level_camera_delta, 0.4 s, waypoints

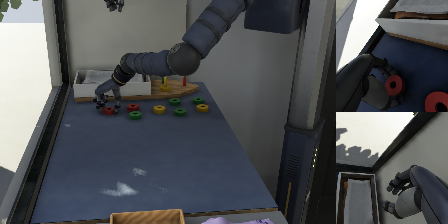R -202 251 1588, 0 100 0, -90 0 44, 20, tips 15 29 124, 21 64 125, 4 65 125, -13 65 121, -28 66 109. L -218 593 1384, 0 100 0, 94 0 -35, 39, tips 15 -18 124, 24 -72 126, 6 -72 125, -10 -41 60, -21 -40 55. Base. Camera 1544, 0 40 92, 100 -1 0

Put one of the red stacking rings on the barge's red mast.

R500501500500501500499t500500500i500500500m500500500r500500500l500500500 L500490500500499500497t500499500i500501500m500502500r500501503l500501503 B500500499
